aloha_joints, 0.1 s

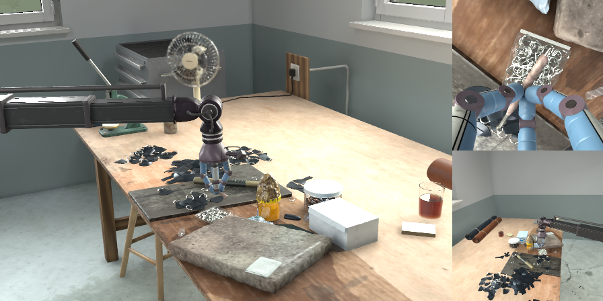R joints 26 222 215 0 -88 144, 842 -394 845, 3 -2 -100, -99 -16 -2, 2, tips 0 -13 147, 5 3 147, -7 3 147. Torso joints 611. Camera 206 -1915 1520, 38 87 -32, 91 -41 -3
[0.461, 0.222, 0.215, -0.005, -1.539, 2.521, 0.01, 0.000, -0.013, 0.147, 0.005, 0.003, 0.147, -0.007, 0.003, 0.147, 0.611]

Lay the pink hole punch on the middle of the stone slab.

[0.533, 0.228, 0.222, -0.008, -1.531, 2.508, 0.00, 0.000, -0.009, 0.145, -0.003, -0.001, 0.142, 0.000, 0.000, 0.143, 0.611]
